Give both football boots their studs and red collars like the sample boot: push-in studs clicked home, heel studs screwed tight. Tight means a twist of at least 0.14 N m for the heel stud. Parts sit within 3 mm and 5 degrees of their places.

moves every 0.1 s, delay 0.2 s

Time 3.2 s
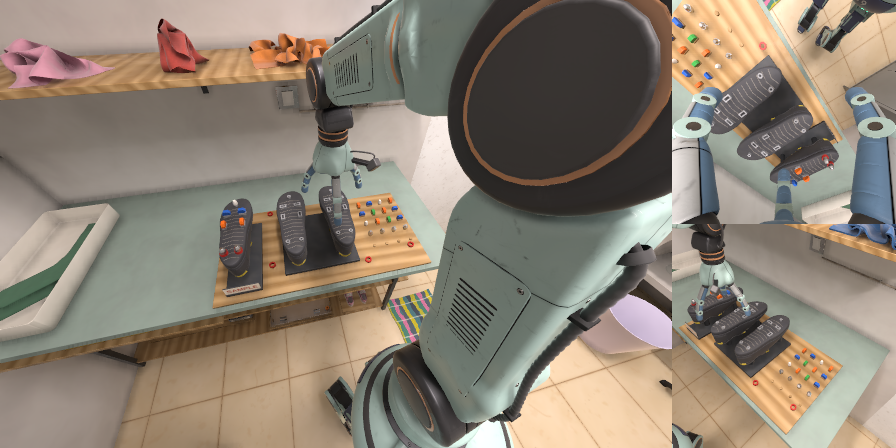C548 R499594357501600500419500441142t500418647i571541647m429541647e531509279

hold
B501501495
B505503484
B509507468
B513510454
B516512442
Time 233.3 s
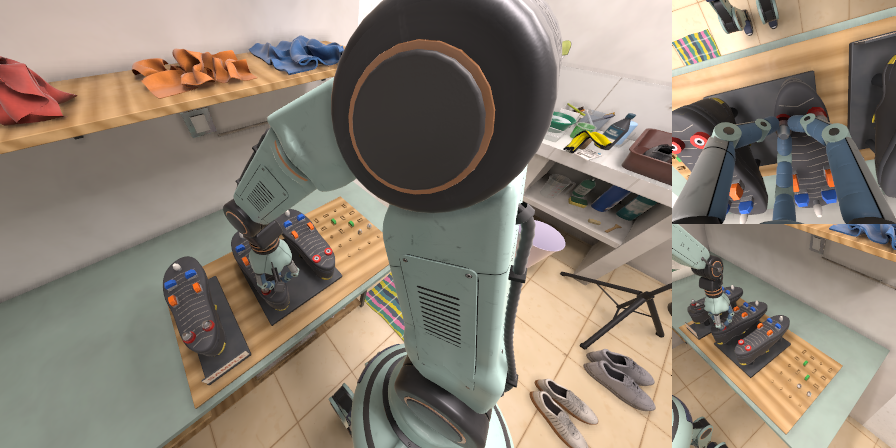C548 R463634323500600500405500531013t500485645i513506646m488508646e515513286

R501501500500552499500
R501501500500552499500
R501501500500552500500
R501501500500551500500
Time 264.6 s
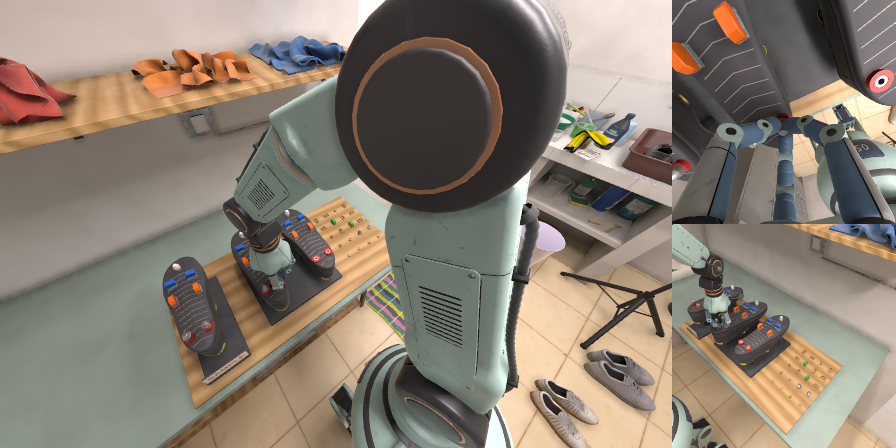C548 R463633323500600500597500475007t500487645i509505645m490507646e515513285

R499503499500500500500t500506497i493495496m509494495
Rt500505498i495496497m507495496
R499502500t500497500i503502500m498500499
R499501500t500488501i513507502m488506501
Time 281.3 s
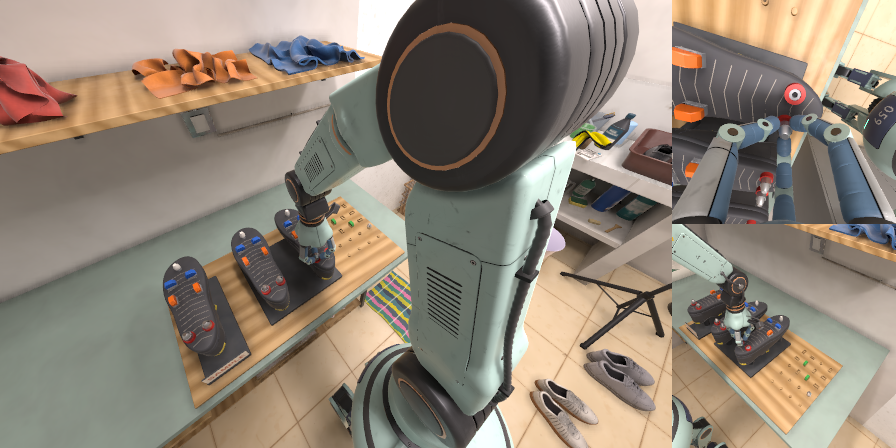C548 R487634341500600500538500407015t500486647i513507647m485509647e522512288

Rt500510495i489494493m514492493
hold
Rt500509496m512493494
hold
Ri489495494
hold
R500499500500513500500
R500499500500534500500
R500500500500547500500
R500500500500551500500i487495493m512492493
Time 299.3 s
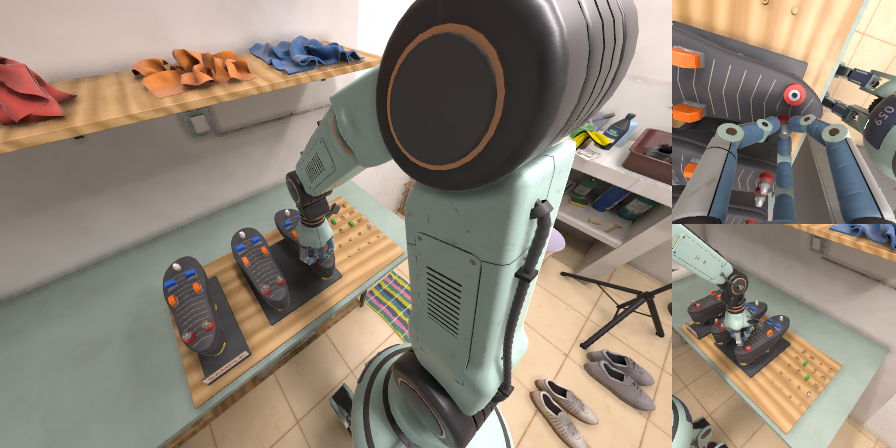C548 R487634341500600500538500408014t500486646i512507646m486509647e522512289

R500500500500541499500
R500500501500549500500i488495493m513490492
R500500501500550500500t500510495i486495492m514489491
R500500501500551500500t500511494i484494491m516488490
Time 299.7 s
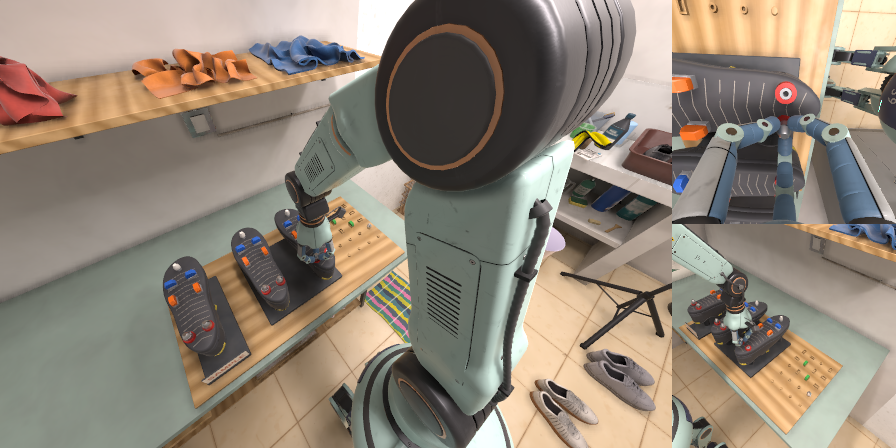C548 R487634341500600500497500400014t500486646i513506646m487510647e522512289

R499500501500551500500i483493490m516487490
R499500501500551500500t500511494
R499500501500551500500i483494490
R499500501500551500500
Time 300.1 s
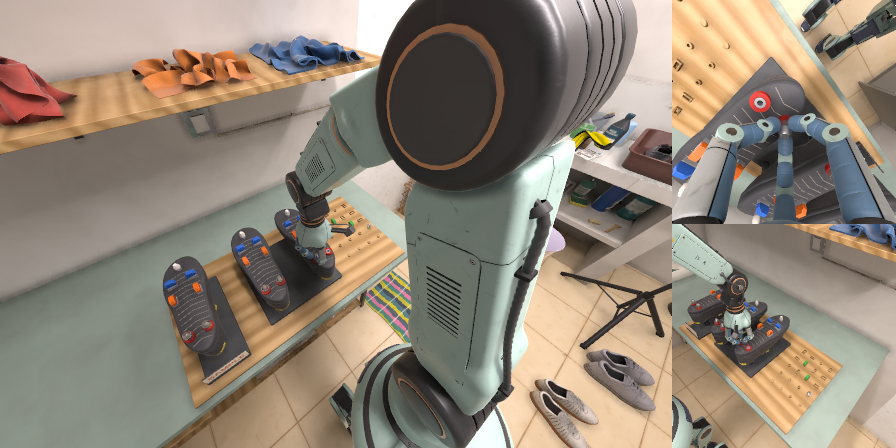C548 R487634341500600500427500431013t500487646i513506646m487509647e522512289

R499500502500552500500
R500499502500552500500
R500500502500552500500i482495491
R500500502500551500500
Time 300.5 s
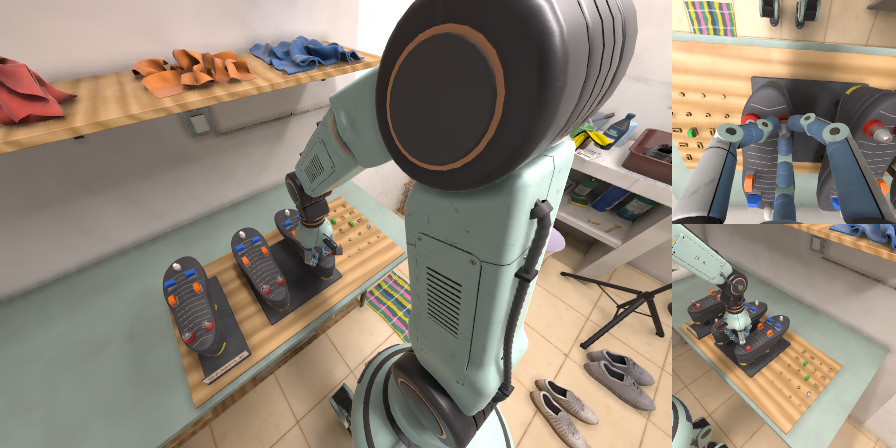C548 R487634341500600500400500502013t500486646i514506646m488509646e522512289

R500499502500550500500
R500500502500551500500
R500500502500551500500
R500500502500552500500
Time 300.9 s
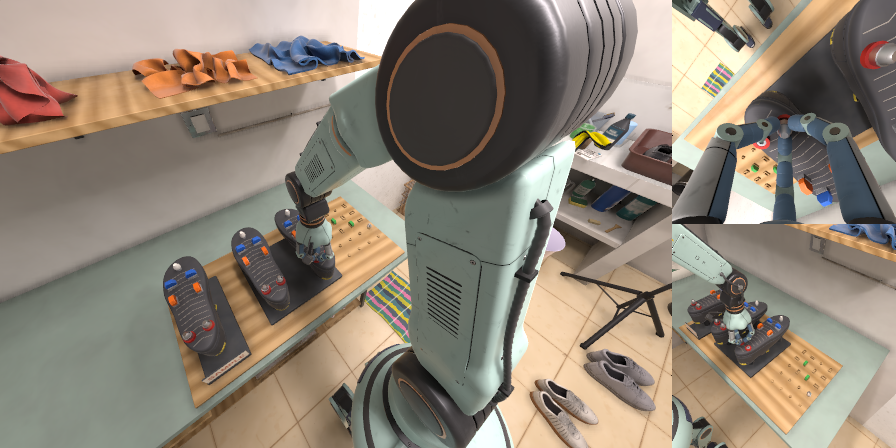C548 R487634341500600500431500572013t500486646i514506646m488508646e522512289

R501500502500552500500
R501500502500551500500t501513494i482496491m514489491
R501500502500551500500
R501500502500551500500
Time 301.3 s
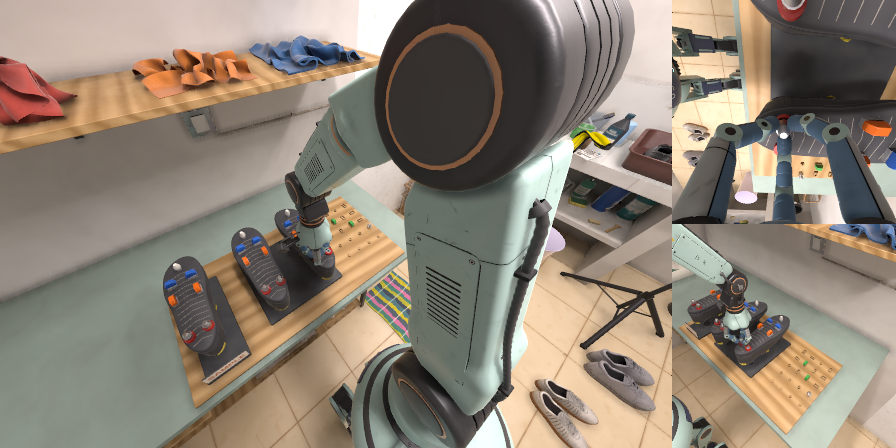C548 R486635341500600500502500600013t500485646i513506646m487508646e522512289

R501500501500551500500
R501500501500551499500
R501500501500551499500
R501500501500552500500
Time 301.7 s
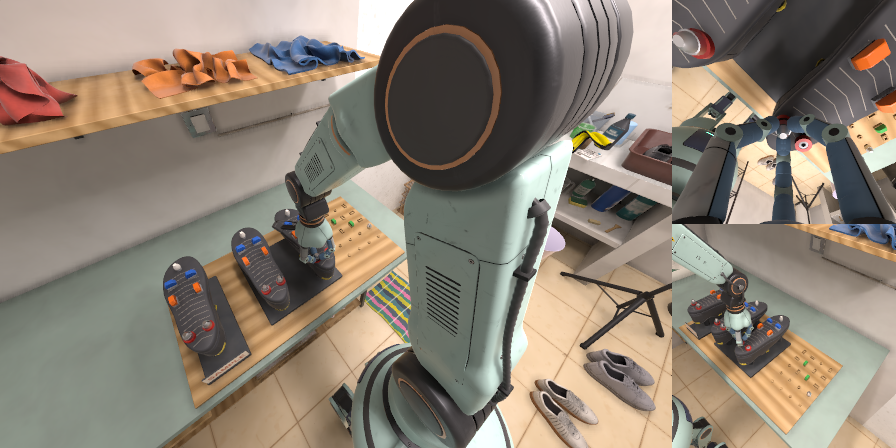C548 R486635341500600500572500570013t500485646i512506646m486507646e522512289

R502500500500551500500t501513493i485495492m517491490
R501500500500551500500
R501500500500552499500t501513493i486493492m518492490
R501500500500552499500
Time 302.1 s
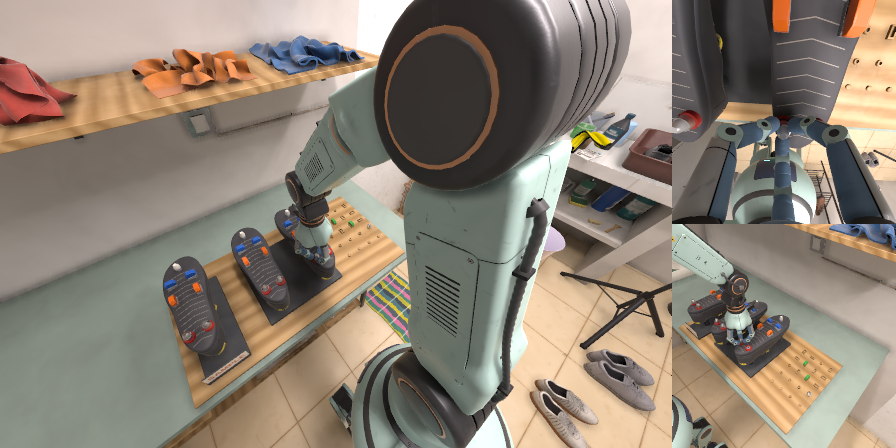C548 R486635341500600499600500499013t500486646i510508646m485506647e522512289

R501500500500547500500
R500500500500529500500
R500500500500511500500
Rt501512494i487492492m519491490
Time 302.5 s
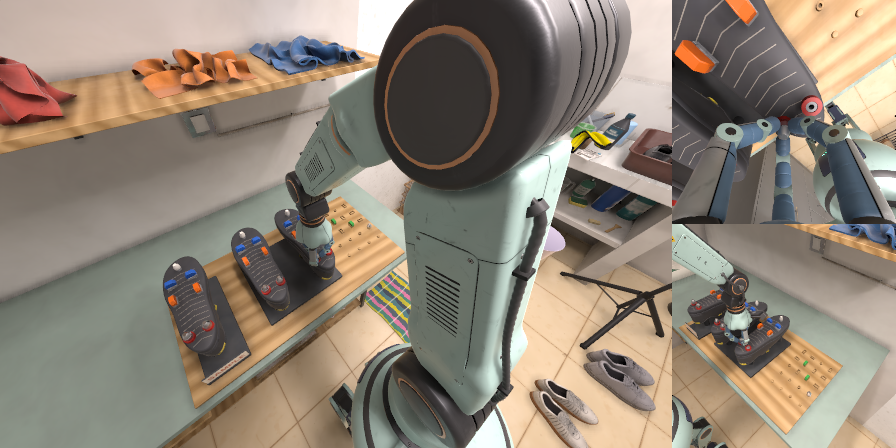C548 R487635341500600499575500433013t500486646i511508646m485507647e522512289

hold
Rt500509496i490494495m515493493
R500499500t500503499i496498498m505498498
R500499500500499499500t500499500i501501500m499500500
R500499500500495500500t500497500i502502500m497501500
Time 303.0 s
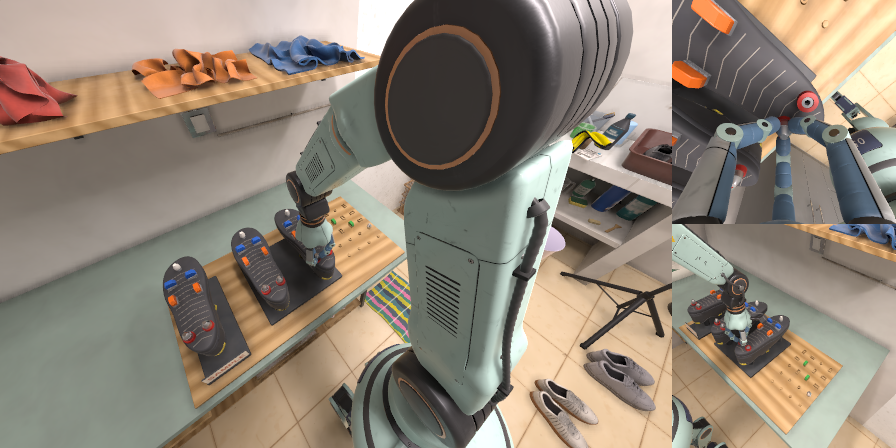C548 R487635341500600499572500430014t500486646i511508646m485508647e522512289

R500498500500488500500t500495499i504502499m496502499
R500499500501471500500t500491500i508504500m494504499
R500500499501455500500t500493500m496504499
R500500499500447500500i505502501m498502500
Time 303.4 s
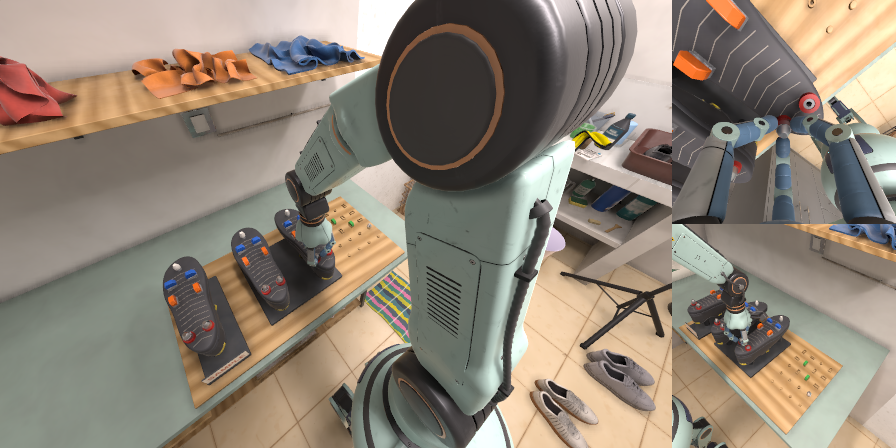C548 R486634341500600500586500449024t500480646i515510646m481509646e522512288

R500500500500446500500
R500500501500446500500
R500500500500445500500i501500500
R500500500500445500500
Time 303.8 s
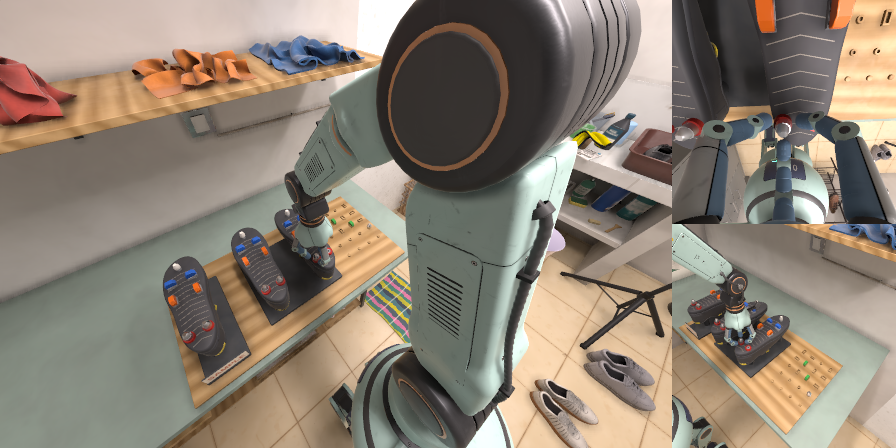C548 R487634341500600500596500527032t500476646i520512647m479512646e522512288

R500500500500446500500
R500500500500446500500
R500500500500446500500
R500500500500445500500
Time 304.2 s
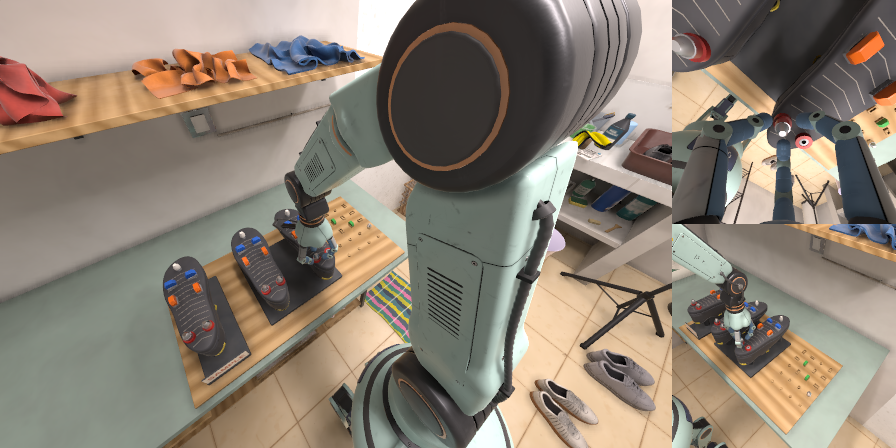C548 R487634341500600500544499590032t500476646i521512647m479512646e522512288

R500500500500445500500
R500500500500446499500
R500500500500445499500
R500500500499446500500
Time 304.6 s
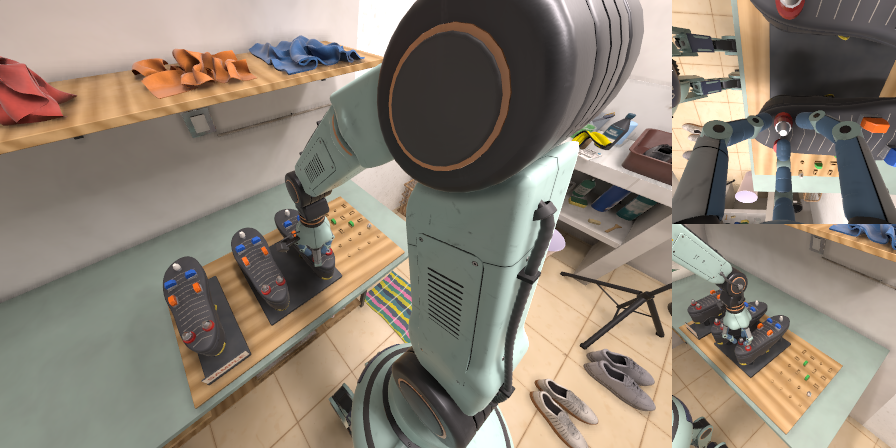C548 R487634341500600501463500593032t500476646i521512647m479512646e522512288

R500500500499445500500
R500500500500445500500
R500500500500446500500
R500500500500446500500
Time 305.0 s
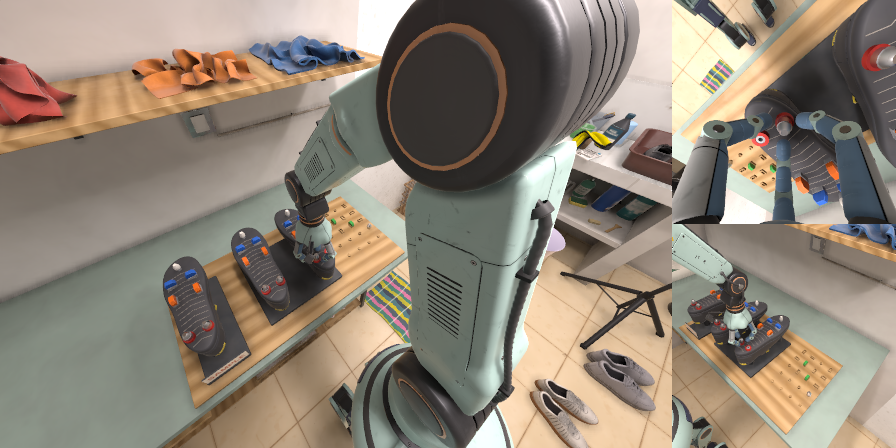C548 R487634341500600500406500535032t500476646i521512647m479512646e522512288

R500500500500445500500
R500500500500445500500
R500500500500450500500
R500500500500469500500
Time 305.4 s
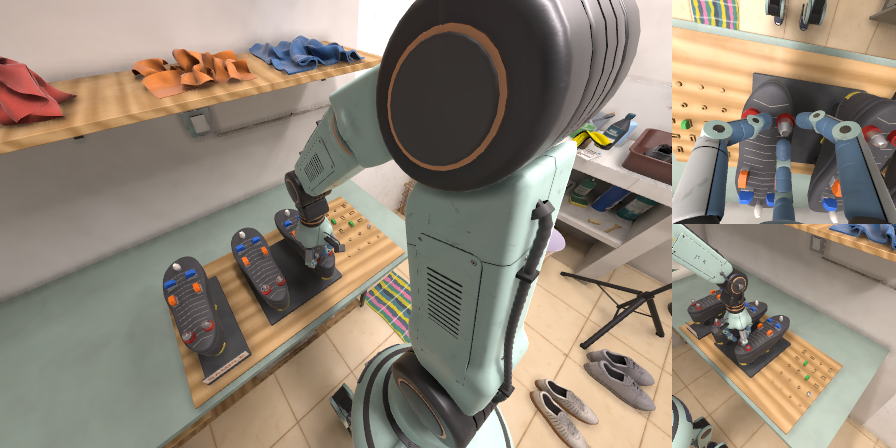C548 R487634341500600500411500454032t500476646i521512647m479512646e522512288

hold
hold
hold
R500501500t500504500i496497500m504498500
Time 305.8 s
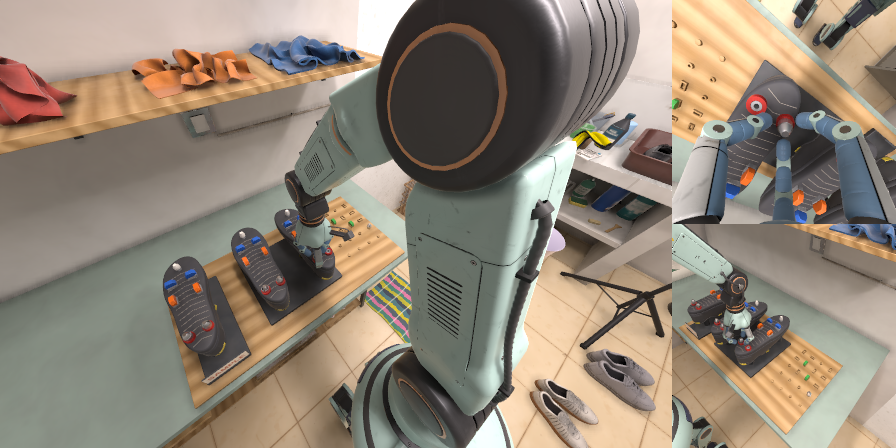C548 R487634341500600500427500432032t500476646i521512647m479512646e522512288

R500502500
Ri496497500m504498500
Rt500504501i495497500m504498500
R500500501i495498500m504498500
R500500501500503500500t500504500i495497500m504498500
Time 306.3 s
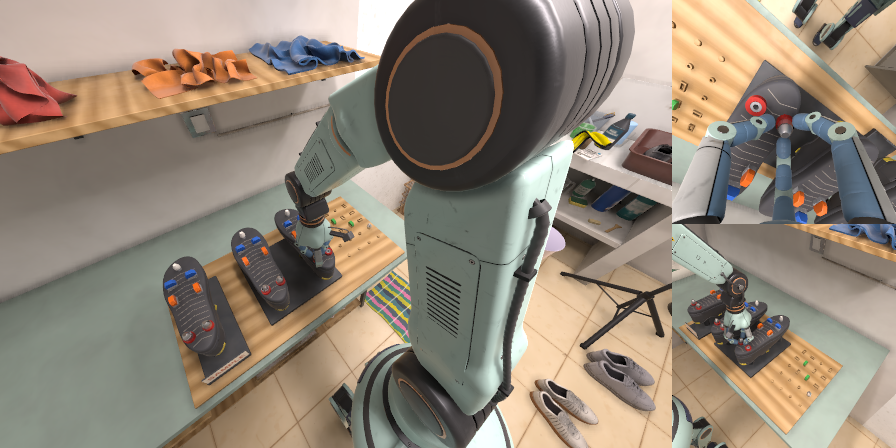C548 R487635341500600500427500432022t500480646i516509647m483509646e522512289

R500500500501521500500t500506500i499500500m504498500
R500500500501541500500m502499500
R500501500500550500500t500505500m500500499
R500501500500552500500t500503498i492496497m505497498
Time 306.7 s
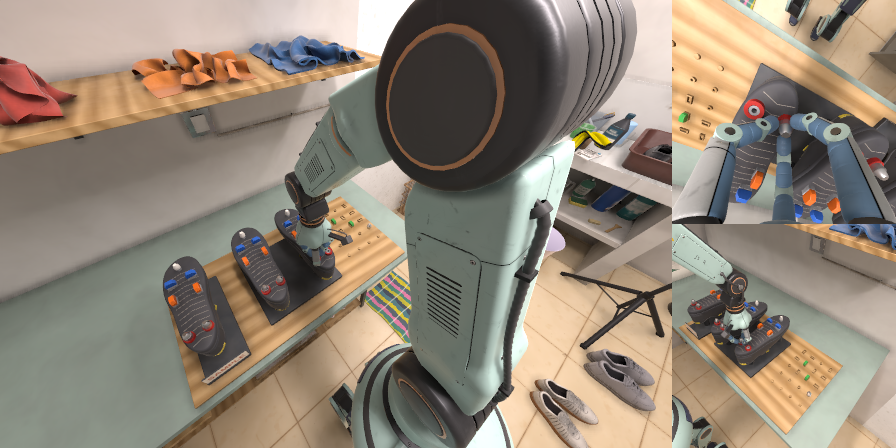C548 R487634341500600501409501458016t500486647i516508648m486508647e522512288

R500500500500551500500t500507495i486492493m511494494
R499500500500551500500t500512493i480489489m516491491
R499500501500551500500t500513493i480490488m516492491
R500500501500551501500i480491489m515493492
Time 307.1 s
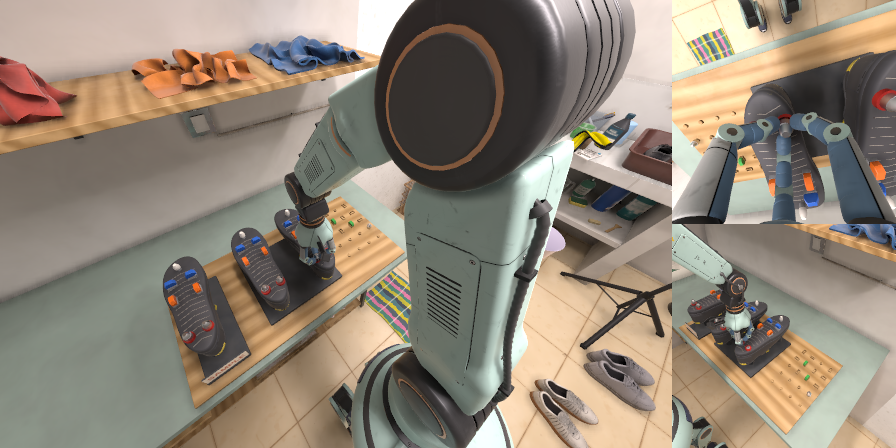C548 R487635341501600500406501535013t500486646i515507647m488506646e522512289

R500500501500551501500
R499499501500551500500
R499500501501552500500
R499500501501552500500
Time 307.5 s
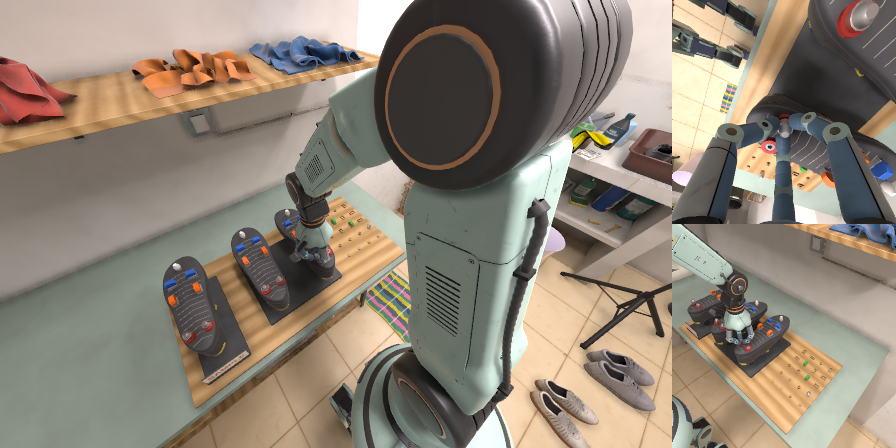C548 R487635341501600500458501591013t500486646i515506647m488506646e522512289

R499499502500551500500
R499500502500549500500
R499500502501542500500
R500500501500490500500i479496490m513491492
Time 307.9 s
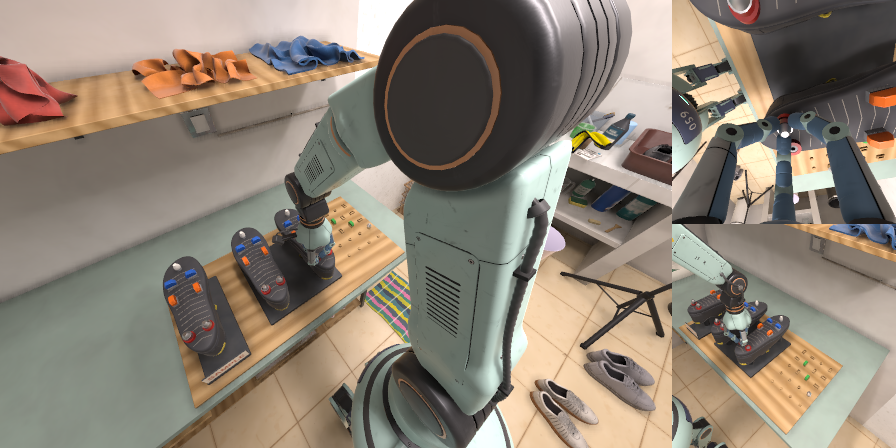C548 R487635341501600500534500594013t500486646i516504647m489507646e522512289

hold
hold
hold
Ri481497490m515491491
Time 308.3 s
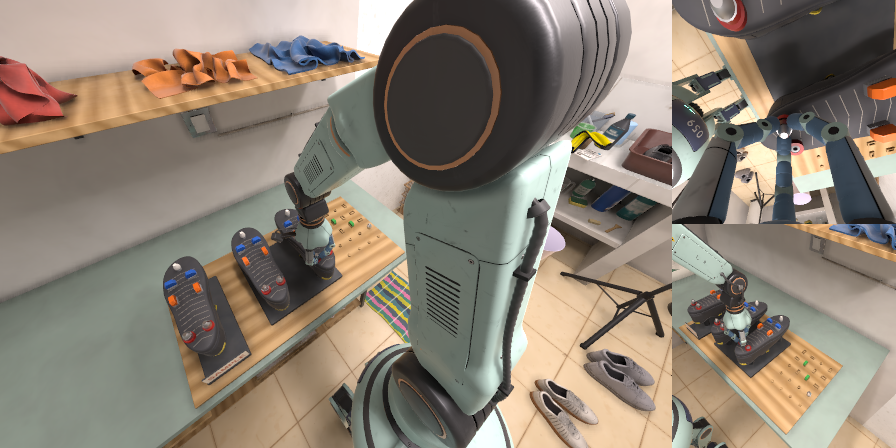C548 R487635341501600500526500597013t500486646i514504647m488507646e522512289

Rt500510495i487496493m510493494
Rt500503499i496499499m503498499
R501499501t500499500i501501500m499501500
R501498500t500497500i503502500m497502500
R501498500t500495500i505503500m496503500
R501497500t500486499i511509499m488507500
R500494500t500488499i509509499m490506500
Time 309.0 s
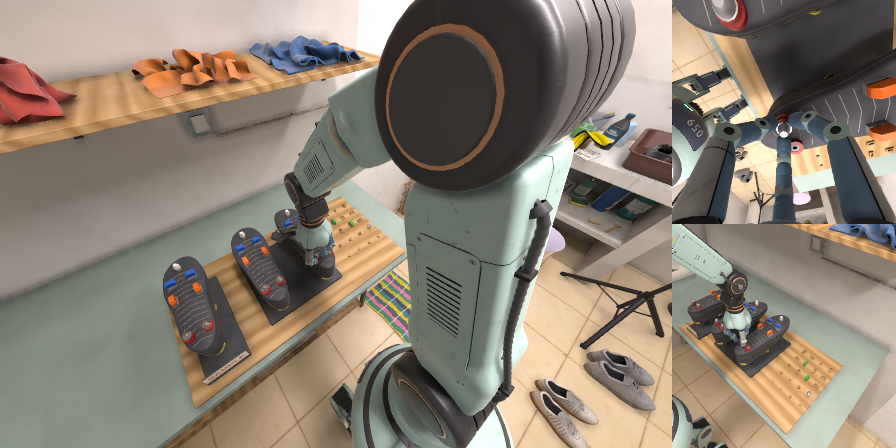C548 R487634341501600500526500597020t500482647i518506647m485509646e522512288

R500490500t500492500i506506500
R502487502500498500500t500498500i502503500
R508488510500491500500i500501500
R516491520500484500500
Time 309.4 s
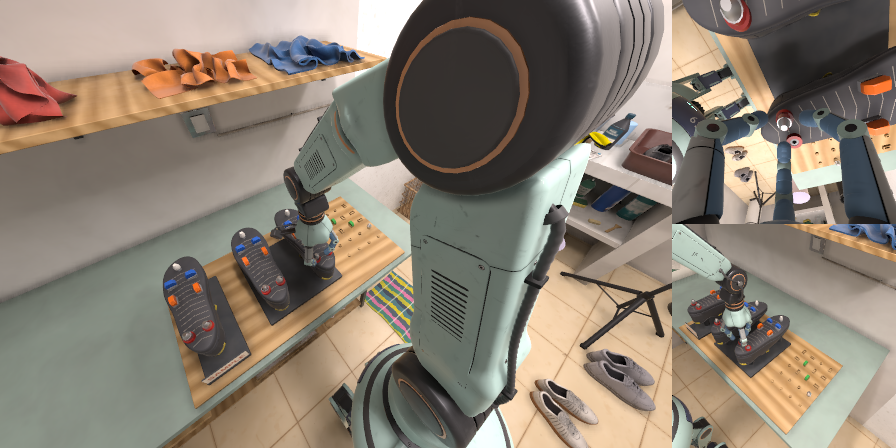C548 R487630341501600500524500597042t500470646i526514647m475514646e524511286

R525496532499479500500
R531500542500475500500
R535502547500472500500
R538504548500470499500
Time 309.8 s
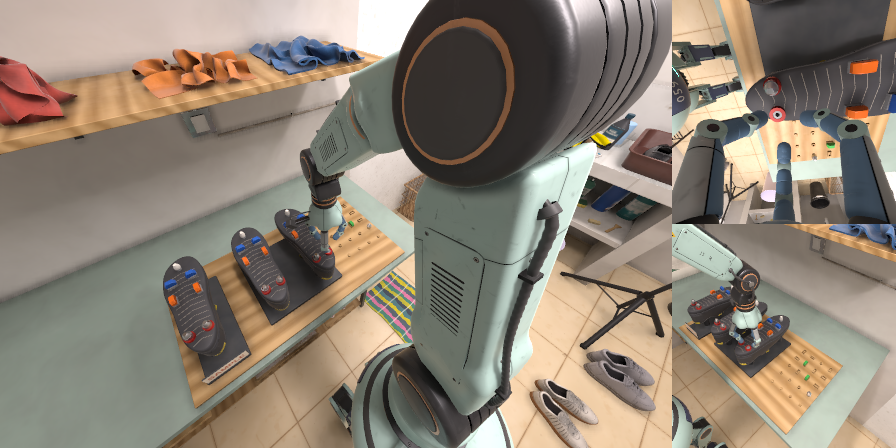C548 R497628354500600499494501600042t500471646i525514646m475515646e525512291

R539508550501468500500
R539512550501467500500
R538517549501467499500
R536522547501467499500
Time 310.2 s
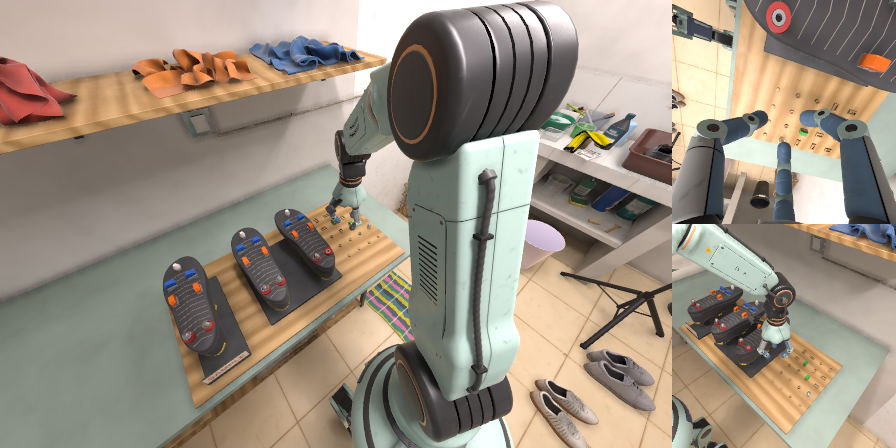C548 R515631376500600499448501585042t500471646i525514646m475515646e527518306

R534530544501468500500
R531539540501469500500
R524546531502471500500
R517547522502473500500
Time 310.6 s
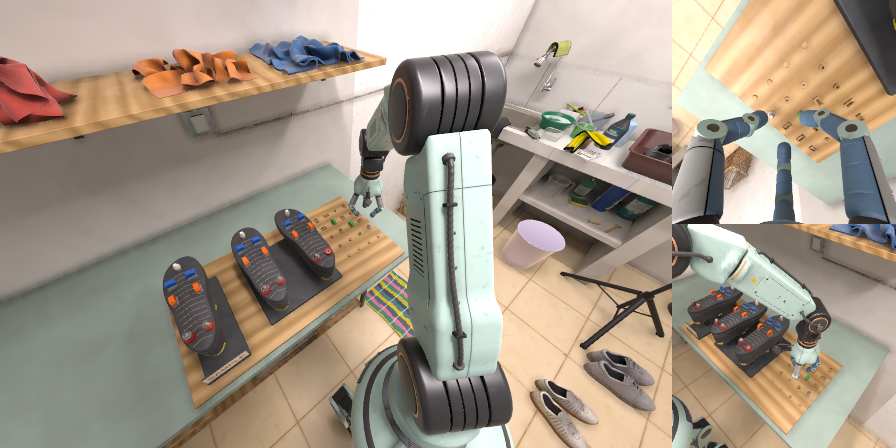C548 R530644394500600498414501551042t500471646i525514646m475515646e531530325

R510542512501477500500
R504534506501481499500
R501522502501489499500
R500512500501496500500
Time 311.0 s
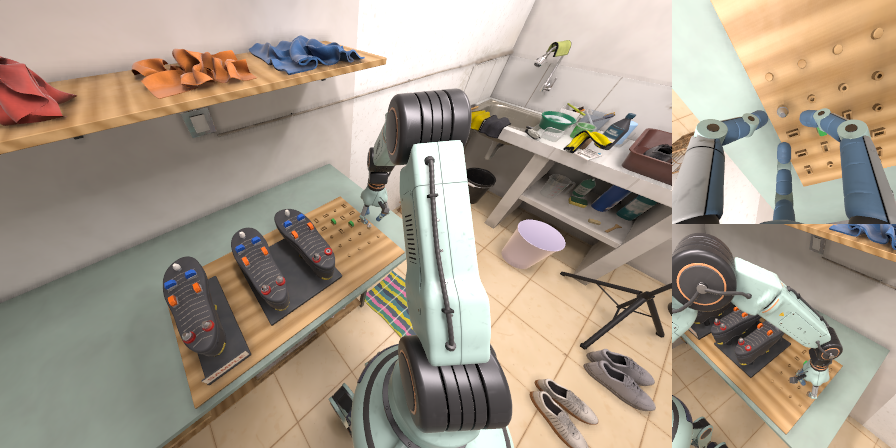C548 R535662401500600499402500518042t500471646i525514646m475515646e533542336

hold
hold
hold
hold
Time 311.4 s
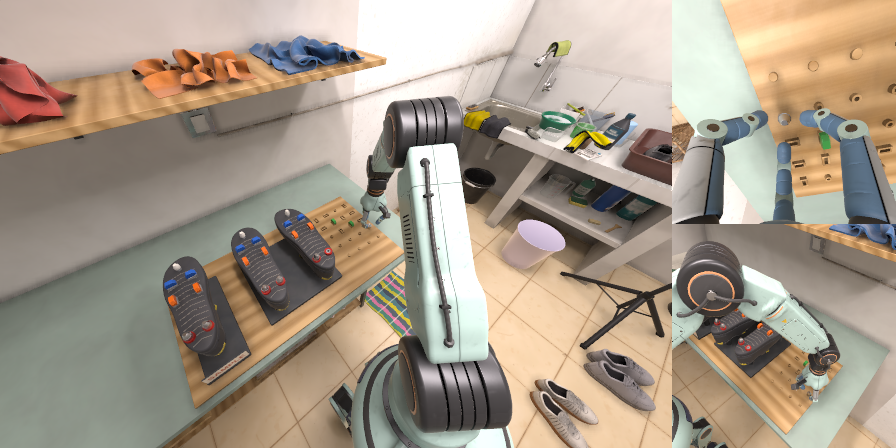C548 R535665401500600500401500514042t500471646i525514646m475515646e533543337

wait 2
R500508499t500504500i496498500m504498500
R500515499
R500515499t500504500m504498500
R500511500t500504500i496498500m504497500
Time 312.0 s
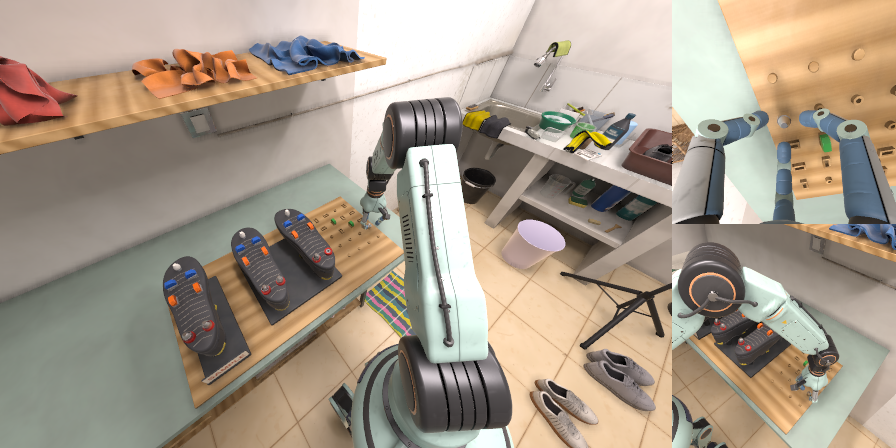C548 R535668401500600500401500514037t500473646i523513646m477513646e533545338

R500506499t500504500i496498500m504497500
R500502500t500504500i496498500
Rt500504500i496498500m504498500
Rt500504500i496498500m504498500
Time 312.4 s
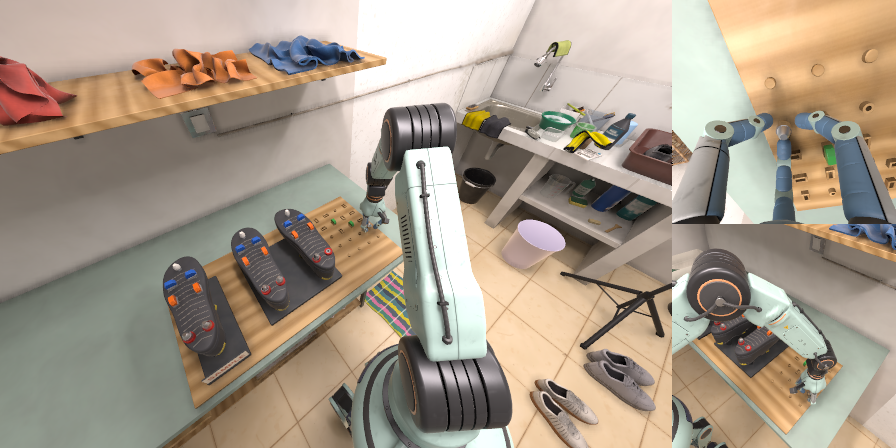C548 R535671400500600500401500514027t500478646i519511646m482511646e533546339

Rt500504500i496498500m504498500
Rt500504500i496498500m504498500
Rt500504500i496497500m504498500
Rt500504500i496497500m504497500
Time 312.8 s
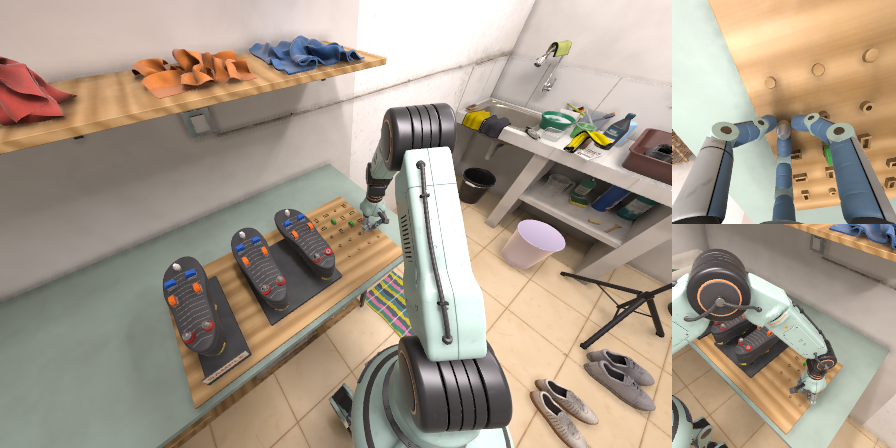C548 R535671401500600500401500514018t500483646i515509646m486508647e533547339

R500498500t500501500i499499499m502499499
R500496500t500505498i493496496m508495496
R500492500t500510495i487493492m514492492
R500488500500499500500t500513493i484491490m516490490
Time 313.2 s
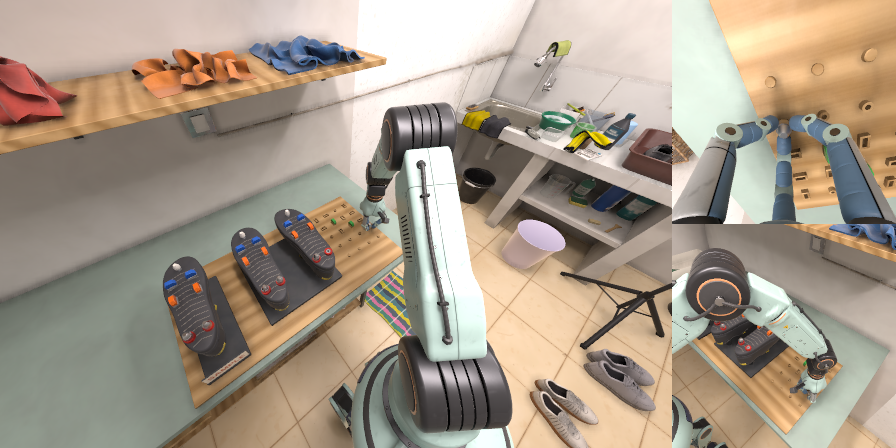C548 R535670401500600500401500514015t500484647i513508647m487508647e533546339

R499483499500492500500m516491490
R498476498500483500500
R496466495500476500500
R493458490500471500500
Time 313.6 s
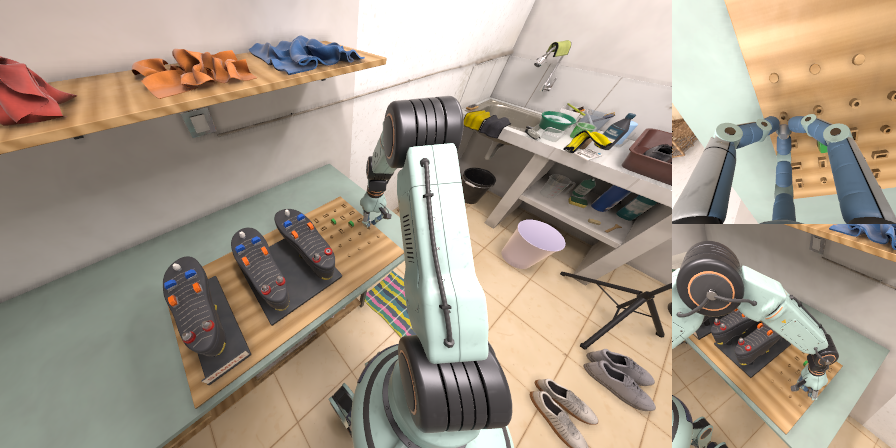C548 R535662400500600500400500501013t500485646i512507646m488507646e533541335

R487454482500468500500
R481455474500466500500
R476461467499464499500
R471467461499462499500
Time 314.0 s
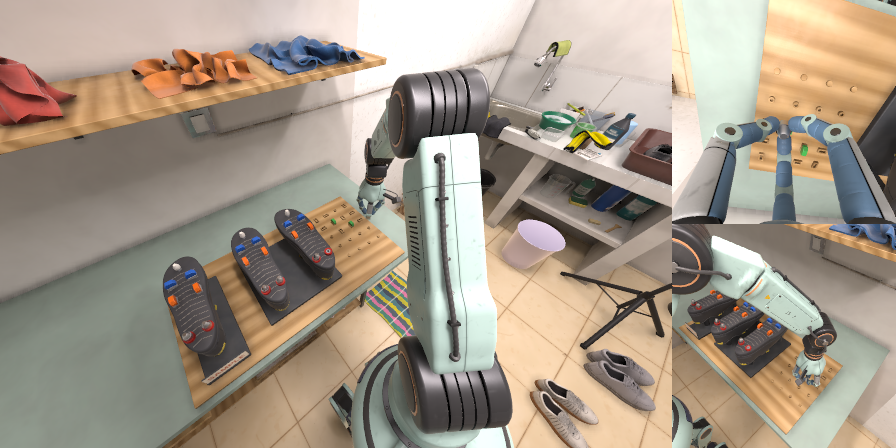C548 R529643393500600501411500455013t500485646i512507646m488507646e531528322

R468475457499462500500
R466482454499462500500
R466488453499463500500
R465492452499464501500
